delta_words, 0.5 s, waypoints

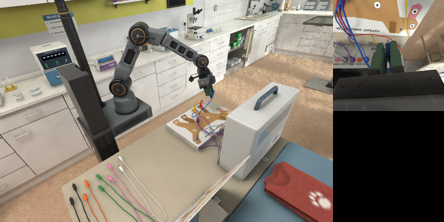R 206 506 852, 27 95 -17, 52 0 86, 11. Base. Camera 699, -5 58 81, 100 8 0

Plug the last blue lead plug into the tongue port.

R right 71 down 65 away 54 tipnear 7 cw 7 tipright 11 close 10 B500500500
